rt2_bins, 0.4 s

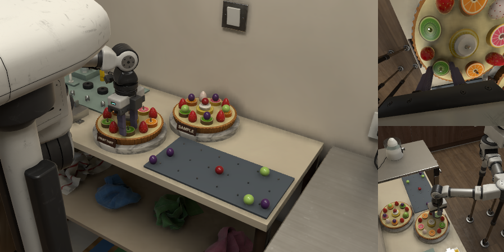R 689 179 64, 0 0 -100, 100 -1 0, 40. Base. Camera -147 -550 729, 73 45 -51, 54 -84 3

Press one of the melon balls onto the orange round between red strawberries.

0 128 128 132 128 128 128 127 128 128 128
